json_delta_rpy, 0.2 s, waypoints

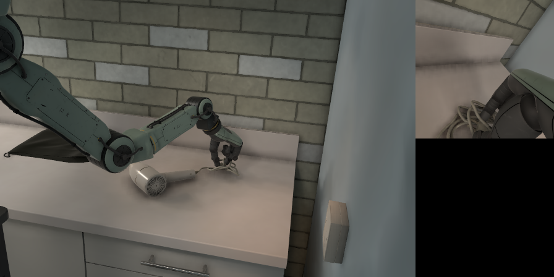R 740 -352 51, 12 9 -99, 60 -80 0, 8, tips 18 36 148, 21 72 149, 8 54 76, -14 52 68. Camera -589 -576 671, 91 19 -37, 23 -97 4

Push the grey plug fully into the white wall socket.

{"arm": {"position": {"x": -0.2, "y": -3.4, "z": 1.9}, "rotation": {"roll": -0.5, "pitch": 0.1, "yaw": -6.3}, "grip": 0.00, "thumb": {"thumb_x": 3.6, "thumb_y": 21.3, "thumb_z": -6.5}, "index": {"index_x": 3.6, "index_y": -20.2, "index_z": -7.4}, "middle": {"middle_x": 0.0, "middle_y": -0.6, "middle_z": 0.3}, "ring": {"ring_x": 0.0, "ring_y": -0.7, "ring_z": -0.2}}}
